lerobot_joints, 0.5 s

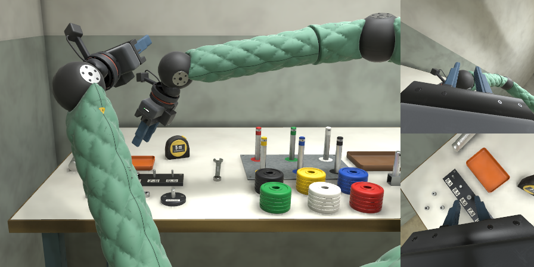R joints 97 6 -103 71 80 -58 -136, 969 211 119, 45 22 -87, 44 -90 0, 34. L joints 38 22 3 103 -80 57 -20, 857 278 363, 47 -84 29, -87 -37 33, 34. Torso joints 565. Camera 80 727 421, 75 -60 -27, -62 -78 0
{"right_j1.pos": 97.4, "right_j2.pos": 5.9, "right_j3.pos": -102.6, "right_j4.pos": 70.8, "right_j5.pos": 79.6, "right_j6.pos": -58.0, "right_j7.pos": -135.6, "right_grip.pos": 31, "left_j1.pos": 38.3, "left_j2.pos": 22.4, "left_j3.pos": 3.2, "left_j4.pos": 102.5, "left_j5.pos": -79.7, "left_j6.pos": 57.1, "left_j7.pos": -20.1, "left_grip.pos": 31, "t1.pos": 564.5}

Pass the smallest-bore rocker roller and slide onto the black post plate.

{"right_j1.pos": 97.8, "right_j2.pos": 6.3, "right_j3.pos": -102.2, "right_j4.pos": 71.4, "right_j5.pos": 79.9, "right_j6.pos": -58.6, "right_j7.pos": -135.4, "right_grip.pos": 31, "left_j1.pos": 38.4, "left_j2.pos": 22.4, "left_j3.pos": 3.2, "left_j4.pos": 102.5, "left_j5.pos": -79.7, "left_j6.pos": 57.1, "left_j7.pos": -20.1, "left_grip.pos": 31, "t1.pos": 564.5}
